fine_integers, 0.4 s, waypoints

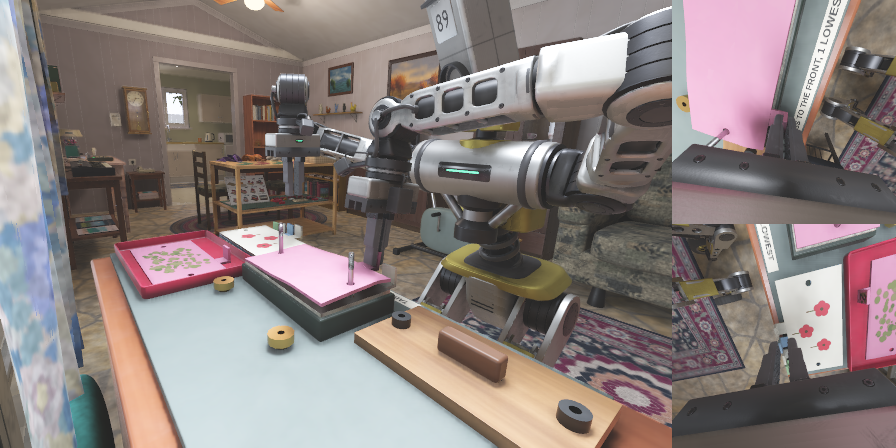R 359 -255 144, 0 0 -100, 100 1 0, 12. L 384 33 76, 14 0 -99, -99 -1 -14, 4. Base. Camera 745 400 255, -59 -77 -24, -79 61 2
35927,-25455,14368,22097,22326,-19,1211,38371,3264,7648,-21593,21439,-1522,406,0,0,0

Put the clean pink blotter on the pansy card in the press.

35919,-25458,14369,22099,22326,-18,1211,38458,3270,6780,-22288,22154,-35,6,-3,-4,1
